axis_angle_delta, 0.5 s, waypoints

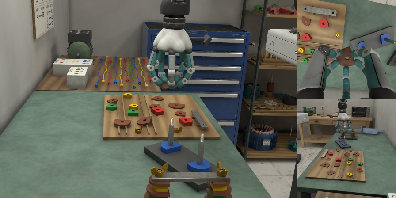R 515 100 191, 0 -1 -100, 72 70 0, 43, tips 0 -31 145, 28 -5 145, 20 20 145, -19 23 146, -28 -10 146. Base. Camera 671 1071 451, -9 -95 -31, -100 9 4

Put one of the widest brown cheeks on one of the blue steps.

position: 2.6 9.1 -0.1; rotation: 0.18 0.00 0.98 1.5; gripper: 2.9; thumb: 0.0 0.7 -0.3; index: -1.1 0.0 -0.5; middle: -1.1 -0.7 -0.6; ring: 0.9 -0.9 -0.5; little: 1.3 0.6 -0.6
base: 0.0 0.0 0.0
